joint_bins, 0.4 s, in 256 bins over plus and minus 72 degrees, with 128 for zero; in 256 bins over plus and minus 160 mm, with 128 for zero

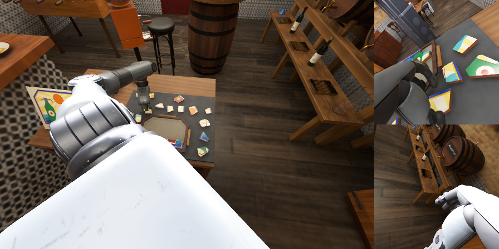R joints 71 78 -31 97 -101 92 -147, 560 -232 1346, 0 0 -100, 100 0 0, 96, tips 17 -13 122, 29 106 123, 6 107 125, -18 107 121. L joints -1 68 -12 63 96 -100 -148, 276 609 860, 0 -1 -100, 55 84 0, 27, tips 17 -17 108, 27 -76 109, 6 -44 75, -13 -40 66. Torso joints 771. Base. Head 47 57. Camera 97 51 1512, 37 40 -84, 73 -68 0

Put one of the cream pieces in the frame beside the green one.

128 128 128 128 128 128 128 255 128 128 128 128 128 128 128 128 128 128 128 128 127 126 129 128 129 130 133 72 128 128 128 128 128 128 128 128 128 128 128 128 128 128 128 128 128 128
